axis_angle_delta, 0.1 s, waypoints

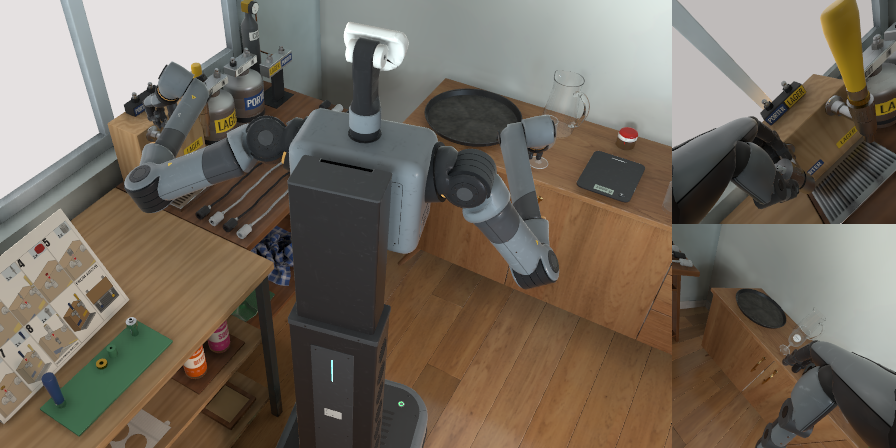R 511 -325 212, 0 0 -100, 100 0 0, 96, tips 17 -13 122, 29 106 123, 6 107 125, -18 107 121. L 305 654 276, 0 -1 -100, -37 -93 1, 25, tips 17 -24 124, 25 -65 125, 6 -66 125, -13 -41 60. Base. Camera -1064 -322 1395, 69 24 -68, 32 -95 -1

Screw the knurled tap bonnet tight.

right position: 0.1 0.0 0.0
left position: 0.0 0.0 -0.2; rotation: -0.01 -0.01 -1.00 35.8; gripper: 0.9; thumb: 0.2 -2.0 -0.6; index: -0.1 0.9 -0.3; middle: 0.0 1.0 -0.4; ring: 0.0 0.0 -0.2
base: -0.1 0.0 0.0
